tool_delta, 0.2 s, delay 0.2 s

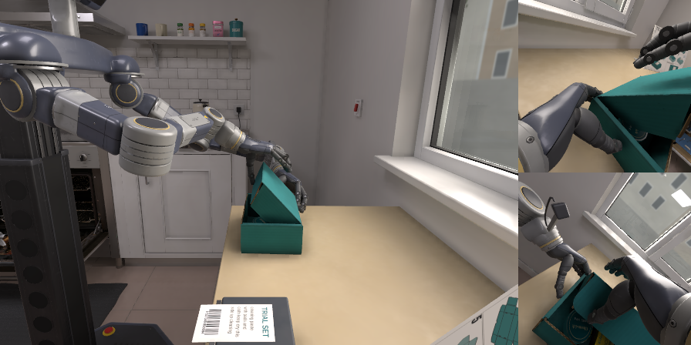R 34 248 899, 33 94 8, 92 -34 19, 95, tips 15 -8 124, 21 102 125, 4 102 125, -12 103 122, -27 100 105. L 80 352 937, -37 58 -73, -89 0 45, 96, tips 16 8 123, 21 -100 126, 4 -106 125, -12 -107 121, -28 -105 102. Base. Camera 1231, 0 26 97, 100 -1 0

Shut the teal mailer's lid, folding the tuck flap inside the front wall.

R502500509515499500484t500502501i500487500m500487500r500489500l500495502 L500501502499500500485t500499501i500507501m500501500r500501501l500500501 B500500500
